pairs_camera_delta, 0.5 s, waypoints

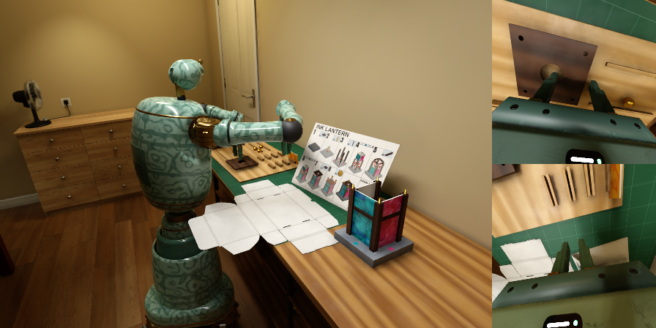R 199 -60 1513, 6 92 38, 91 -21 36, 18. L -45 -45 1700, 6 92 38, -42 -32 85, 60. Base. Camera 660, -6 -92 -39

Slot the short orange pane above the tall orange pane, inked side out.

R: position x=+0 y=+0 z=+0 | L: position x=+2 y=+19 z=+8 rotation rx=+0.0 ry=-0.4 rz=-0.2 | base forward=+0 left=+0 turn_left=+0.0
